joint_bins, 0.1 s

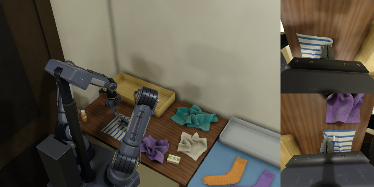R joints -23 38 4 101 -26 53 -46, 434 -42 89, 0 0 -100, -100 0 0, 2. L joints 1 29 9 107 -32 51 -61, 439 188 79, 0 0 -100, 100 0 0, 2. Torso joints 493. Base. Camera -607 -828 1376, 62 47 -63, 57 -82 -5

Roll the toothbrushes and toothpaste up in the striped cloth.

128 127 128 127 129 130 127 0 128 127 129 127 129 130 127 1 128 128 128 128
